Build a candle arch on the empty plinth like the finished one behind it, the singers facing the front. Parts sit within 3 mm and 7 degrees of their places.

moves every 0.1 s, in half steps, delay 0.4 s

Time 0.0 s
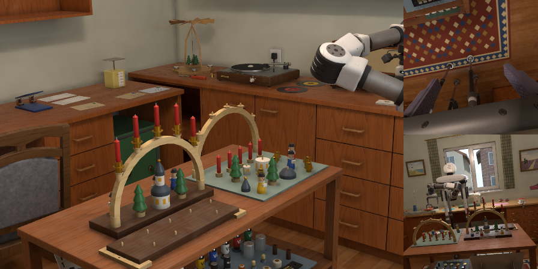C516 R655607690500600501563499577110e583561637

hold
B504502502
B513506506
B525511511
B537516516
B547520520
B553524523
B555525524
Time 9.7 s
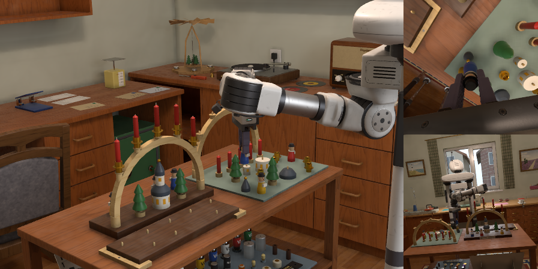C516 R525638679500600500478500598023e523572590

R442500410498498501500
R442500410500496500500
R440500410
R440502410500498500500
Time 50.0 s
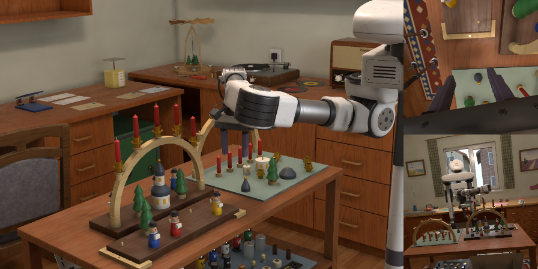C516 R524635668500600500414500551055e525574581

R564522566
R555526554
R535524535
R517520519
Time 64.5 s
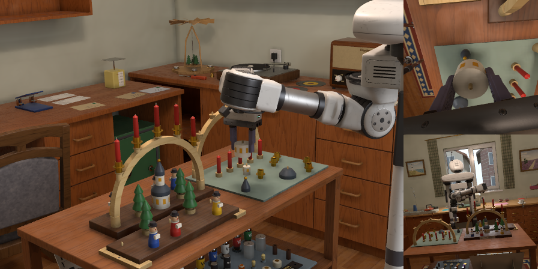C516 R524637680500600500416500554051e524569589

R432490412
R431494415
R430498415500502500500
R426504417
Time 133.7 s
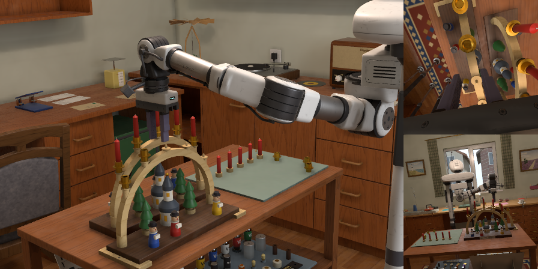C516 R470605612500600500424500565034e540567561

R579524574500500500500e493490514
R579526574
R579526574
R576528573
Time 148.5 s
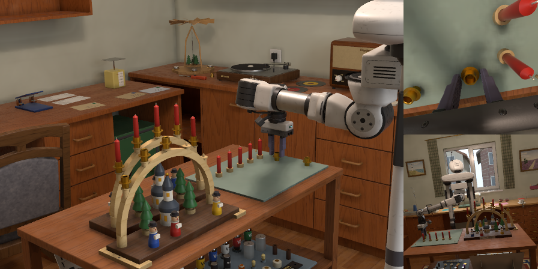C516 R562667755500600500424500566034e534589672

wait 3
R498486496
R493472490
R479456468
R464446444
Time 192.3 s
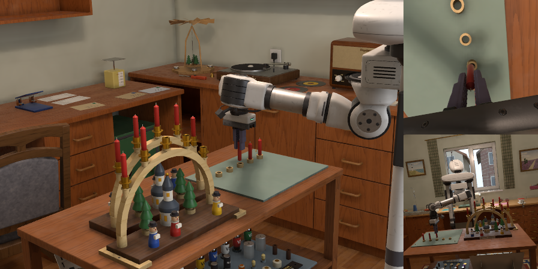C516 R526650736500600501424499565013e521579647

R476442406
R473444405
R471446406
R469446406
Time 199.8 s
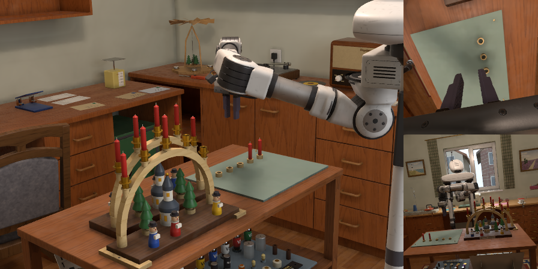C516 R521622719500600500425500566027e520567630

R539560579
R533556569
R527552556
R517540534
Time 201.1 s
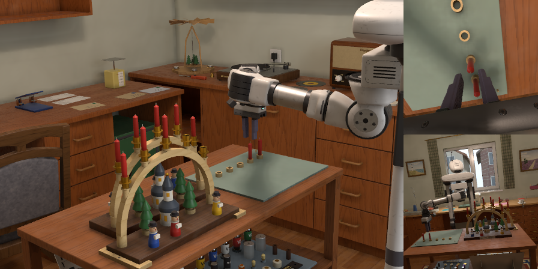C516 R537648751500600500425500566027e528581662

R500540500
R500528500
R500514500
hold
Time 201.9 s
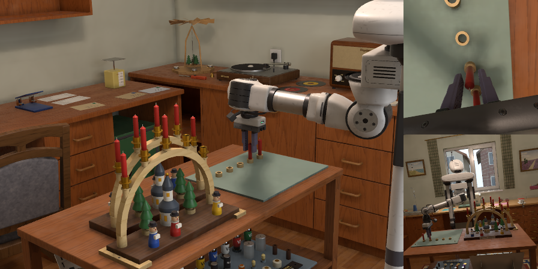C516 R536661751500600500424500565027e528587663

hold
hold
hold
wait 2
R500486500
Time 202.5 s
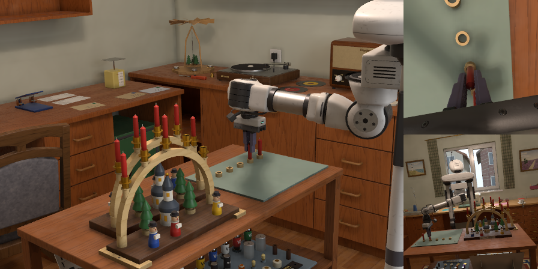C516 R537661751500600500424500565013e528587663

R499470498
R494456487
R489450474
R478444451
R469440431
R464440420
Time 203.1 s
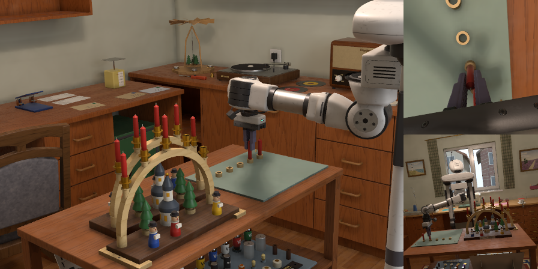C516 R536656750500600500424500565013e527584661

R463444416
R462448414
R462448414
R462448414
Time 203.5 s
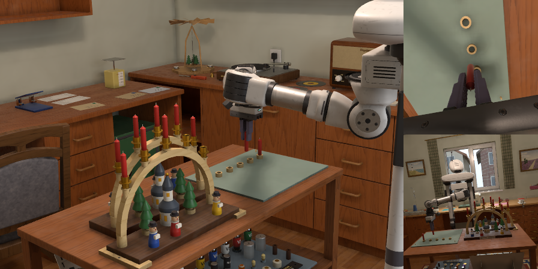C516 R532646741500600501424499565013e523578652

R461450412
R461452412
R461452412
R461452412
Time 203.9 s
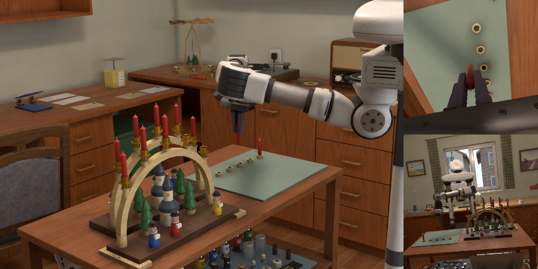C516 R523632720500600501424499565013e519570628

R461454412
R461456412
R460456410500502500500
R460456410
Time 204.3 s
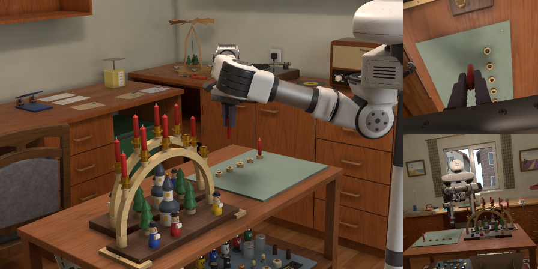C516 R514621700500600501424500565013e520565608

R460456410
R460458410
R460460410
R459460409
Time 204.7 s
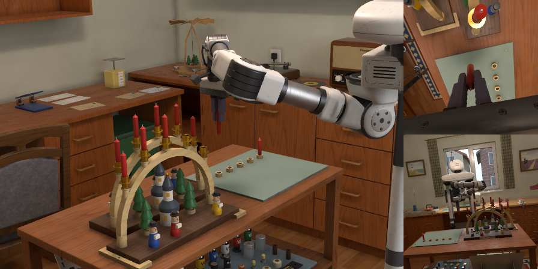C516 R506611681500600501425499566013e525562591

R459462409
R459464409
R459468409
R463476418
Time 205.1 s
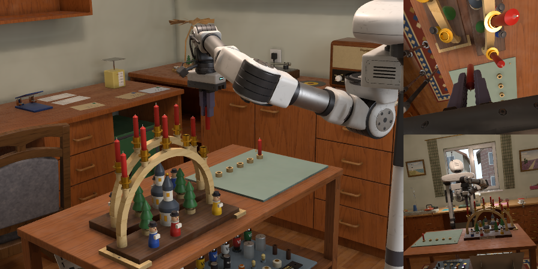C516 R497602661500600501425499566013e531561578

R469486431
R478498455
R487508475
R495508489
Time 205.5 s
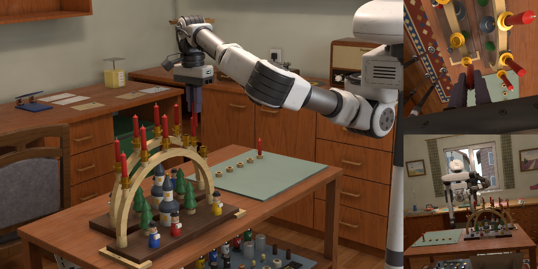C516 R488594641500600501424499566013e537561568

hold
hold
hold
R500512504
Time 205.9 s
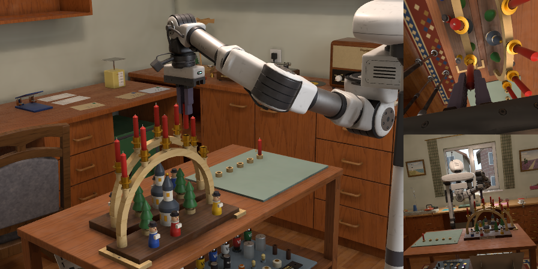C516 R484594632500600500424500566013e539562565

R501522506
R502526504
R500526500
R500524500
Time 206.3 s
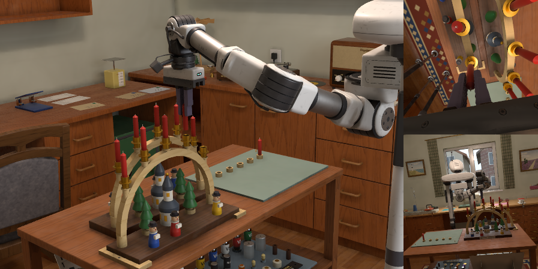C516 R484595632499600500425500566013e539563565

R500518500
R500510500
hold
hold
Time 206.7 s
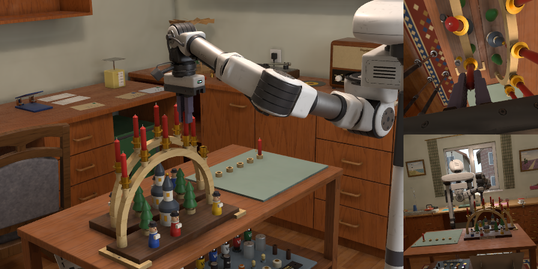C516 R485601632500600500424500566013e538565564

R500502500499500498514
hold
hold
hold
hold
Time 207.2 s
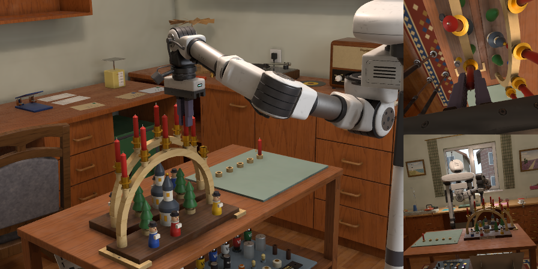C516 R485602632499600500424500566013e538566564

hold
hold
hold
hold
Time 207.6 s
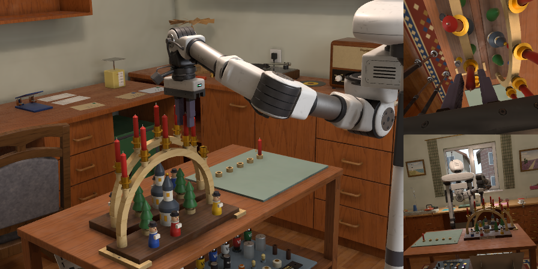C516 R485602632500600500424500566027e538566564

hold
R500486500
R500468500
R502444504
R505428511
R517434534
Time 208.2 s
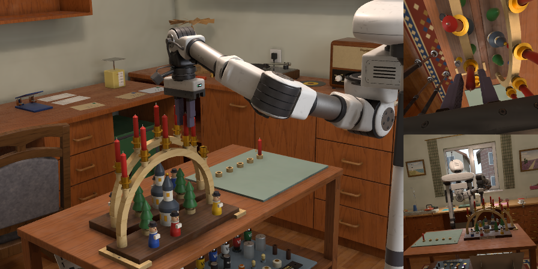C516 R485601632500600500424500566027e538565565

R528452558
R539478577
R545500592
R547514595
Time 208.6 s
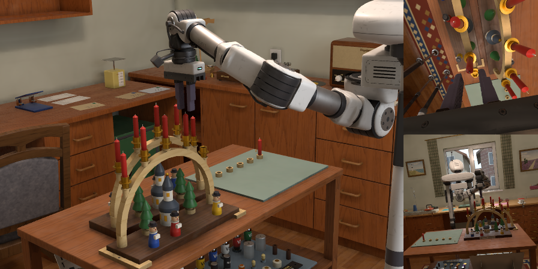C516 R486588636500600500424500565027e538558569

R544522594e482488548
R543528592
R545530592
R544534590
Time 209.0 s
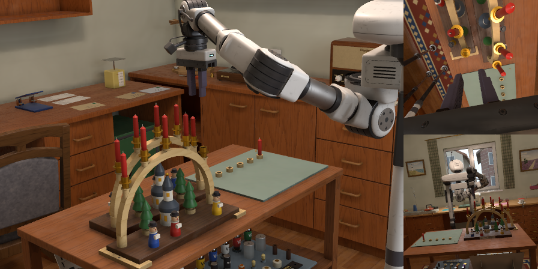C516 R494586652500600500424500565027e535555576

R544538590
R542540589
R542540589
R541542587e472534574
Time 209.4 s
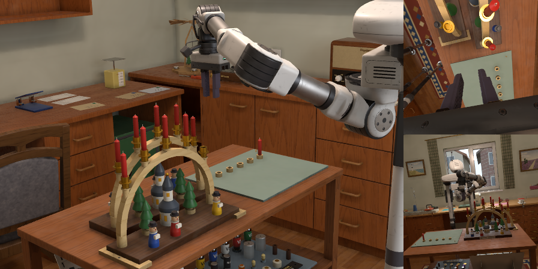C516 R505593675500600500424500565027e529553591

R541544587501500502500e472540576
R541546587
R543544586
R543546586
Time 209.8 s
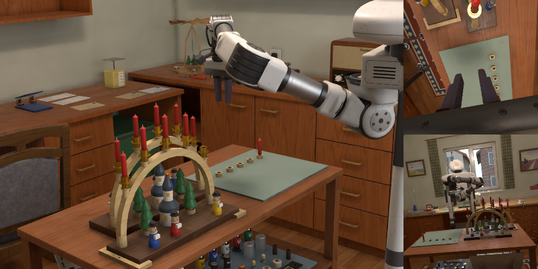C516 R514602694500600500424500566027e524557607

R540548585
R540550585
R542550584
R542550584
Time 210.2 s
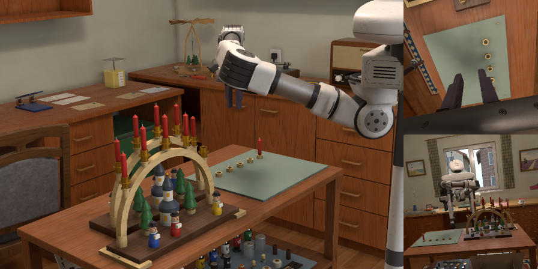C516 R523612714500600500425500566027e521562625

R539552583
R538554581
R540556581
R539558579
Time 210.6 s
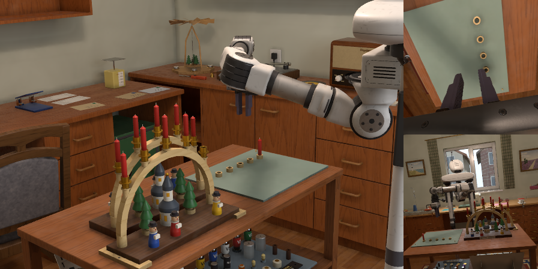C516 R532623732500600500425500566027e523567643

R536560576
R531556565
R525548552
R515536535
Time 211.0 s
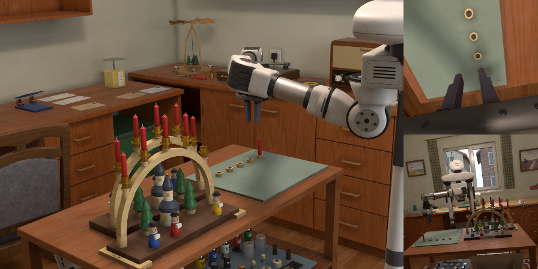C516 R541635750500600500425500566027e529574662

R507524516
R502514505
hold
hold
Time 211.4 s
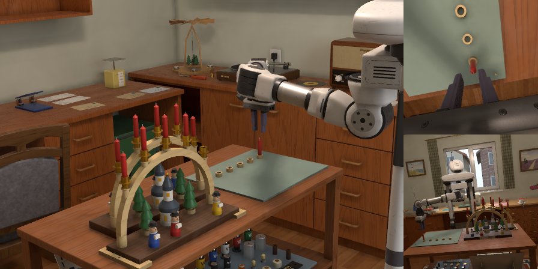C516 R546646762500600500425500566027e536581673

hold
R497516499
R496534500
R497546499
R500548500
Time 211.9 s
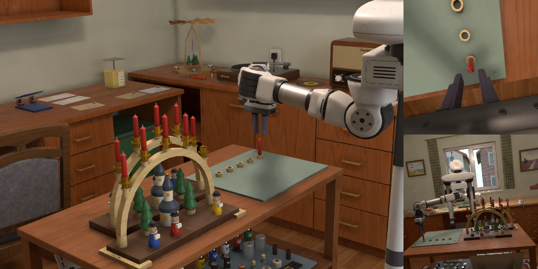C516 R547648762500600500425500566027e536582674

R500540500
R500528500
R500514500
hold
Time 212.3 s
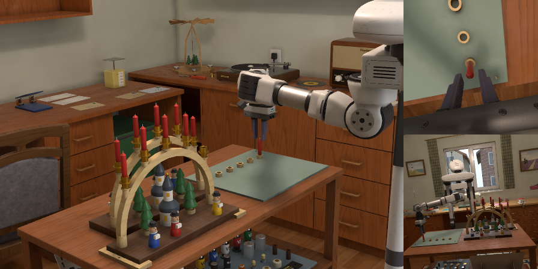C516 R546655762500600500425500566027e535586674

hold
R500500500500500500473
hold
hold
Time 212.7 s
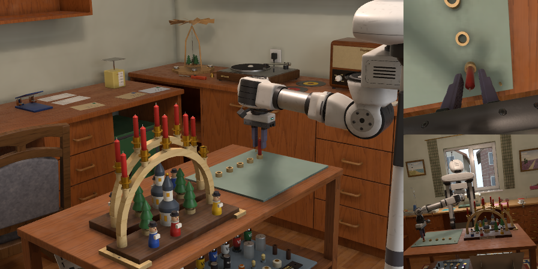C516 R546661762500600500425500566027e535588674

hold
hold
hold
hold
hold
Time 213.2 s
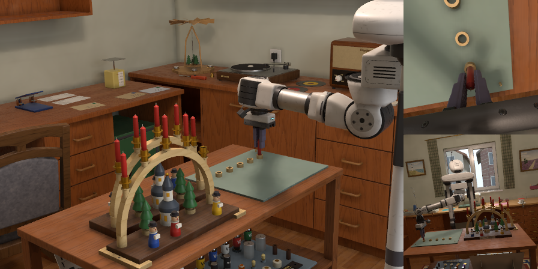C516 R546661762500600500425500566013e536588674

R500484500
R499468498
R494456487
R487450471
R476446445
R466446423
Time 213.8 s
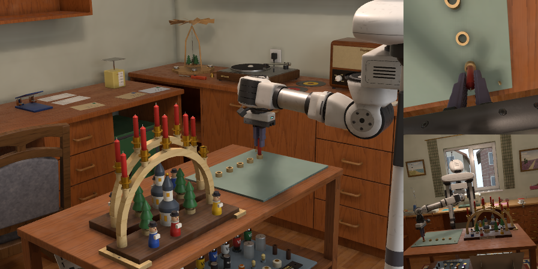C516 R546657762500600500425500566013e535586674

R461446412
R459450409
R459452409
R459454407
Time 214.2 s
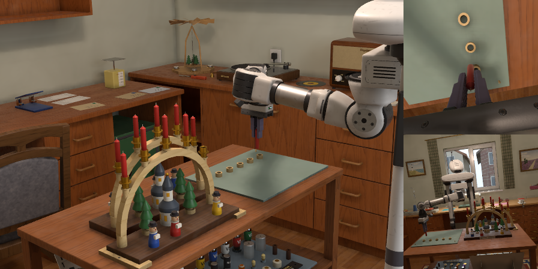C516 R541646751499600501425499566013e529579663

R458456405
R460456404
R458458405
R458460405
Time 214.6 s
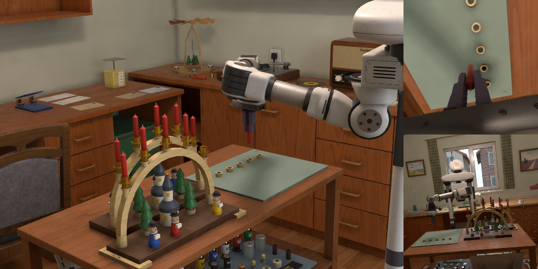C516 R533635731500600501425499566013e521572642

R458460405
R459460407
R458462405
R460464404
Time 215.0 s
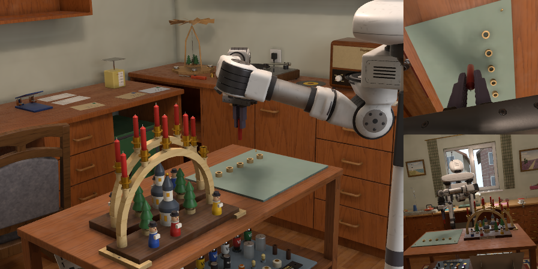C516 R524626710500600501425499566013e519567621

R458466405
R458466405
R457466403
R459468402
